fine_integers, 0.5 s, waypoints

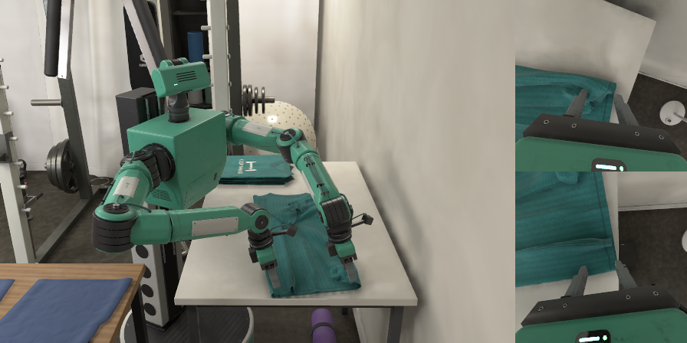R 545 -265 848, 22 15 -96, 55 -84 0, 53. L 731 -143 847, 22 14 -97, 54 -84 0, 53. Base. Camera 1022 -1276 1657, -42 82 -39, 89 45 -2
54528,-26476,84763,-29101,-8626,-3965,5285,73147,-14278,84707,-29203,-8582,-3819,5310,0,0,0

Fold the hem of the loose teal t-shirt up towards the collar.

55010,-25819,81921,-29099,-8615,-3947,5570,73432,-13461,82040,-29197,-8574,-3806,5629,3,1,0
